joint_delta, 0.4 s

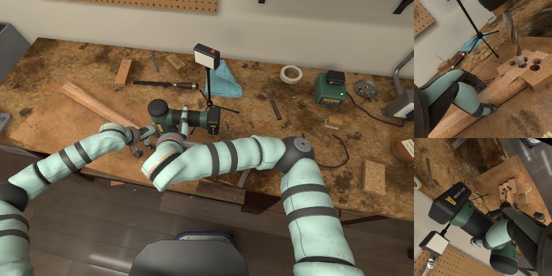R joints 75 21 -60 118 77 -144 -27, 467 10 284, 99 -10 7, 9 18 -98, 63, tips 15 23 106, 25 71 107, -4 127 87. L joints 49 53 -60 96 74 -50 41, 506 153 23, -8 -16 -98, -87 49 0, 36, tips 12 -15 104, 17 -62 105, 3 -65 105. Torso joints 337. Base. Camera 153 -71 750, 45 4 -89, 1 -100 -4

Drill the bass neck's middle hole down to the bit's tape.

R498499497496494508494485t507536483i492463491m498497503 L499498500497498502499485t504466488i500520494m500513496 B500500500
